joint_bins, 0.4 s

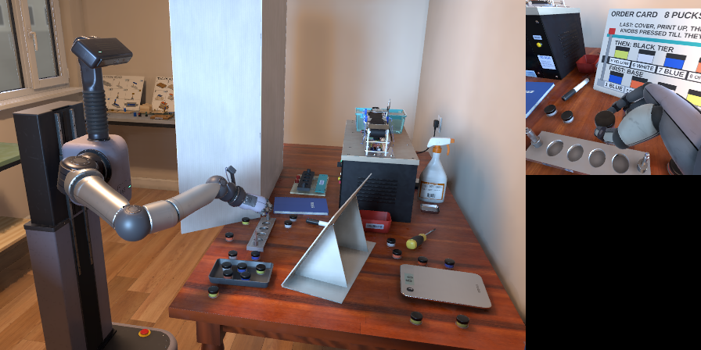R joints 75 36 100 105 40 48 -71, 566 75 115, 14 73 -67, 98 -19 0, 13, tips 13 21 104, 13 56 105, 5 38 53, -9 35 47. Torso joints 645. Base. Camera 814 -1236 676, -18 93 -32, 98 19 1

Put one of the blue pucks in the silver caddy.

125 86 115 89 132 105 111 0 128 128 128 128 128 128 128 128 128 128 128 128 129 128 128 128
